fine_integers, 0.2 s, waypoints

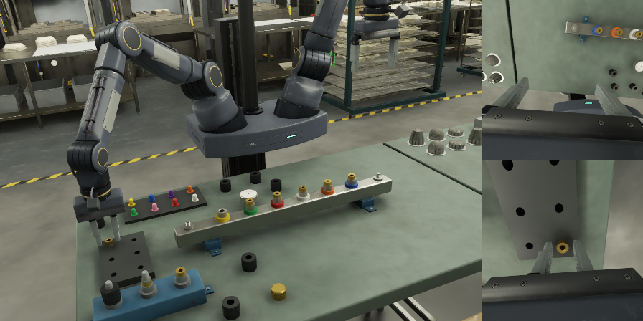R 415 -571 862, -1 0 -100, 0 -100 0, 33. L 395 206 1186, 0 0 -100, 0 -100 0, 110. Base. Camera 1341 -522 1437, -86 29 -41, 35 93 -7
41542,-57089,86225,-31382,77,96,3260,39485,20612,118554,-31408,2,34,11000,0,0,0

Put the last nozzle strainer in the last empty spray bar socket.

41529,-57147,85813,-31397,84,80,3260,39475,20610,118558,-31416,1,17,11000,0,2,1
